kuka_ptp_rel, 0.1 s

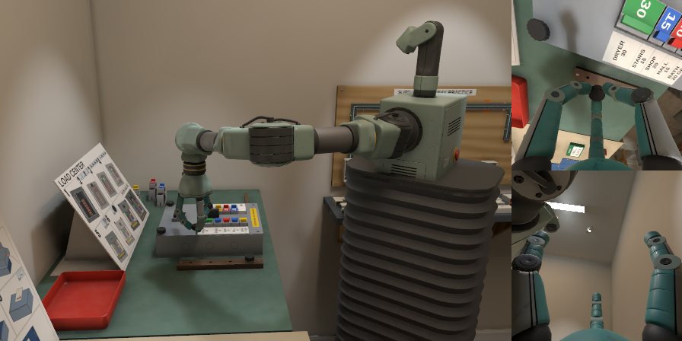R joints -19 20 -10 136 -151 -77 -24, 204 -202 345, -1 15 99, 90 -43 8, 142, tips 0 -82 147, 71 41 147, -71 41 147. L joints 104 73 -112 90 -116 98 -104, 449 511 117, 0 0 -100, -1 -100 0, 20, tips 0 18 146, 15 -9 146, -16 -9 146. Torso joints 386. Base. Camera -333 1317 604, 56 -78 -29, -81 -59 1

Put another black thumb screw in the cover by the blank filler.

L: PTP_REL {A1 -0.88, A2 -0.73, A3 1.42, A4 1.73, A5 -0.44, A6 0.51, A7 13.47}
L: GRIP(4.6)
L: SET_thumb({thumb_x 0.0, thumb_y -1.1, thumb_z -0.1})
L: SET_index({index_x -1.0, index_y 0.0, index_z -1.0})
L: SET_middle({middle_x 1.2, middle_y -0.1, middle_z -1.1})
